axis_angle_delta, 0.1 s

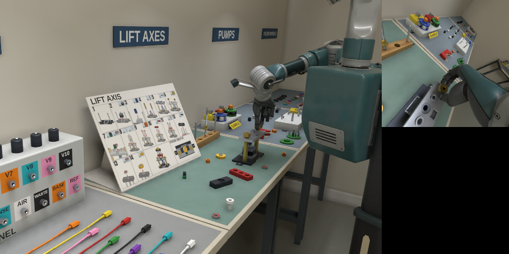R 490 -123 122, -1 0 -100, 58 -82 -1, 18, tips 16 31 124, 24 64 125, 6 64 125, -10 41 57, -22 41 52. Base. Camera -513 929 504, 78 -57 -27, -58 -82 5

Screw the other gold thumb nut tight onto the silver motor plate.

position: 0.0 -0.1 0.0; rotation: -0.02 0.00 -1.00 29.5; gripper: 0.3; thumb: 0.0 1.4 -0.4; index: -0.1 -0.4 -0.1; middle: 0.0 -0.5 -0.2; ring: 0.0 0.0 -0.1; little: 0.0 0.0 -0.1
base: 0.0 0.0 0.0
